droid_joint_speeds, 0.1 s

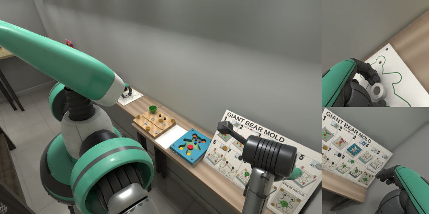R joints 2 66 46 128 79 -106 20, 338 -400 369, 0 0 -100, 100 0 0, 96, tips 15 -12 123, 21 106 124, 4 106 125, -13 107 122, -28 104 102. L joints 68 82 -103 51 145 -29 -50, 404 704 24, 0 0 -100, -98 -19 0, 38, tips 15 -21 124, 24 -74 125, 7 -74 125, -10 -41 65, -21 -39 59. Torso joints 347. Base. Camera -12 -479 810, 42 68 -60, 83 -55 -3

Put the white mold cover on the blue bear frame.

[0.00, 0.00, 0.00, 0.00, 0.00, 0.00, 0.00, 0.00, 0.000, 0.000, 0.000, 0.000, 0.000, 0.000, 0.000, 0.000, 0.000, 0.000, 0.000, 0.000, 0.000, 0.000, 0.000, 0.00, 0.00, 0.00, 0.00, 0.00, 0.00, 0.00, 0.68, 0.001, -0.011, 0.003, 0.000, 0.020, 0.000, 0.000, 0.020, 0.000, 0.000, 0.000, 0.000, 0.000, 0.000, 0.000, 0.000, 0.000, 0.000, 0.00]
